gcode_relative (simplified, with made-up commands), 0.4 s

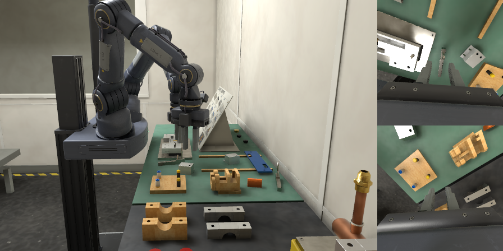R 361 -471 164, 0 1 -100, 88 -48 0, 23. L 328 -188 107, 0 0 -100, 25 -97 0, 37. Base. Camera 317 -1365 449, 4 97 -24, 100 -4 0

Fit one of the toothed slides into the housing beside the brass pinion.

T1 G91 G1 X3.1 Y-28.4 Z-5.6 A0.0 B0.1 C-1.5 S23.4
T2 G91 G1 X-2.2 Y-8.1 Z-1.2 A0.0 B0.1 C-1.1 S36.9
